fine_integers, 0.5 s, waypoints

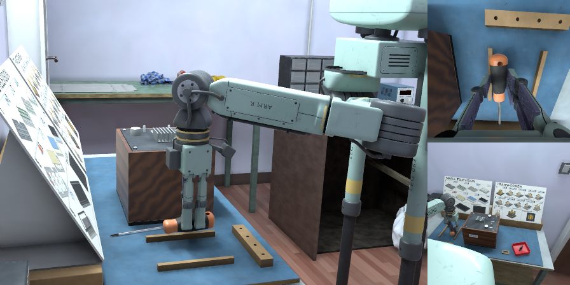R 663 205 66, 0 0 -100, -8 100 0, 32. Base. Camera 868 1120 441, -25 -94 -24, -97 25 4
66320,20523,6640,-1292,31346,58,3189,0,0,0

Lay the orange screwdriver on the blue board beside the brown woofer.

66554,15142,4406,-1286,31362,32,0,-6,14,0
